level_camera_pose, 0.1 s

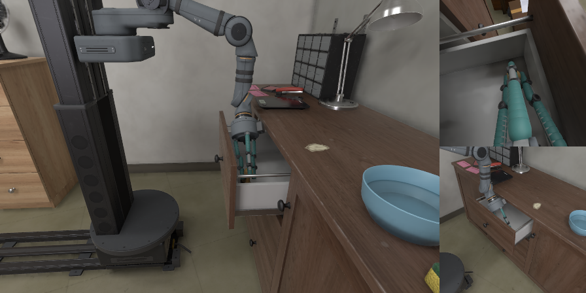R 102 428 652, 5 69 -72, -84 -36 -41, 29. Base. Camera 1090, 0 44 90, 100 -1 0
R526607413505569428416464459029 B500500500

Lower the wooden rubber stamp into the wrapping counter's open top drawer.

R526608413505569428416464459017
